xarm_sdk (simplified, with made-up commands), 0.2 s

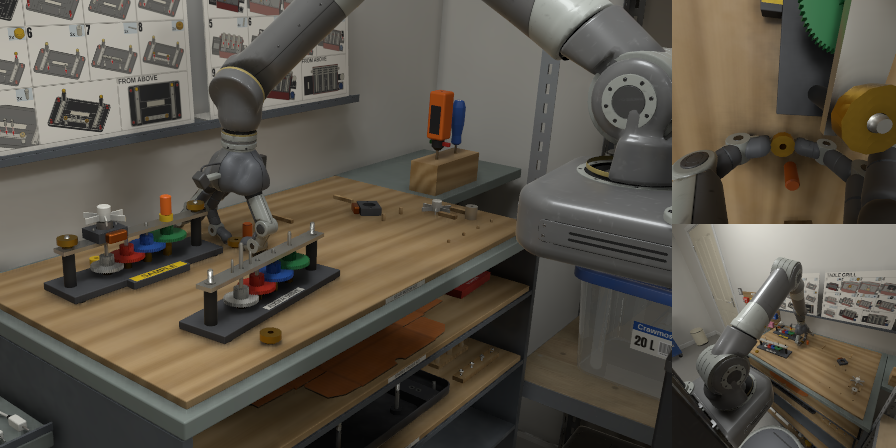R 683 94 897, 5 0 -100, 100 -4 5, 27, tips 0 -28 158, 30 121 160, 0 23 160, -30 124 157. Base. Camera -183 1071 1375, 53 -79 -32, -82 -57 4
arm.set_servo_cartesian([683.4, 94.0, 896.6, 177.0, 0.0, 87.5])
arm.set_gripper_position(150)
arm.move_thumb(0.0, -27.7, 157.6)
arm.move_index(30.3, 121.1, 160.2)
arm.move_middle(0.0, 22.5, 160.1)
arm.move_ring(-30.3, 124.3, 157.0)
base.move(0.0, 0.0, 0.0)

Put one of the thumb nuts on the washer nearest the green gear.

arm.set_servo_cartesian([684.2, 93.8, 895.7, 176.8, 0.1, 87.5])
arm.set_gripper_position(61)
arm.move_thumb(0.0, -28.7, 157.6)
arm.move_index(30.3, 125.5, 156.0)
arm.move_middle(0.0, 21.5, 160.1)
arm.move_ring(-30.3, 124.4, 156.9)
